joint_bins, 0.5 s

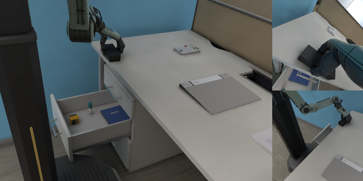R joints -66 13 76 -36 -78 76, 396 438 773, 2 0 -100, 100 -9 2, 60, tips 20 16 149, 27 94 150, 5 96 149, -16 93 146. Torso joints 718. Camera -138 -796 1394, 42 72 -55, 88 -46 7

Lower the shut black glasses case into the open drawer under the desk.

127 124 146 129 116 121 92 129 143 125 128 119 127 128 122 127 128 126 128 128
